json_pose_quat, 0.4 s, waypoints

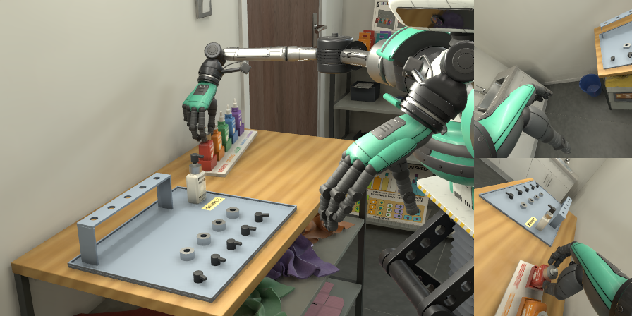R 499 -538 108, -1 0 -100, 58 81 0, 35, tips 15 22 124, 24 71 125, 7 72 125, -10 40 66, -21 39 59. L 370 363 275, 0 0 -100, -100 0 0, 96, tips 15 12 123, 21 -106 124, 4 -106 125, -13 -107 122, -28 -104 102. Base. Camera 653 1094 636, -14 -93 -34, -99 16 -3
{"right": {"position": [0.499, -0.538, 0.108], "rotation": [0.004, -0.305, -0.952, 0.001], "gripper": 0.035, "thumb": [0.015, 0.022, 0.124], "index": [0.024, 0.071, 0.125], "middle": [0.007, 0.072, 0.125], "ring": [-0.010, 0.040, 0.066], "little": [-0.021, 0.039, 0.059]}, "left": {"position": [0.370, 0.363, 0.275], "rotation": [0.000, 0.707, -0.707, 0.000], "gripper": 0.096, "thumb": [0.015, 0.012, 0.123], "index": [0.021, -0.106, 0.124], "middle": [0.004, -0.106, 0.125], "ring": [-0.013, -0.107, 0.122], "little": [-0.028, -0.104, 0.102]}, "base": [0.000, 0.000, 0.000]}

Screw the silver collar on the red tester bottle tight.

{"right": {"gripper": 0.021, "thumb": [0.015, 0.028, 0.124], "index": [0.024, 0.063, 0.125], "middle": [0.007, 0.065, 0.125]}, "left": {"position": [0.370, 0.364, 0.274]}}
